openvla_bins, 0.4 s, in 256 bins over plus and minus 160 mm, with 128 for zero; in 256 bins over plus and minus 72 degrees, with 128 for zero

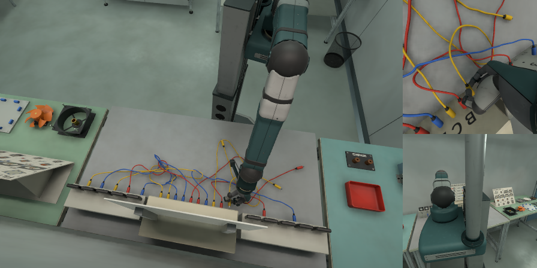R 111 286 860, -66 61 45, 74 40 55, 1, tips 17 35 106, 19 56 108, 7 45 62. Base. Camera 943, -1 -44 -90

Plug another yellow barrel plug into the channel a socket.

127 135 124 129 134 133 0 128 128 128 128 128 128 128 128 128 128 128 128
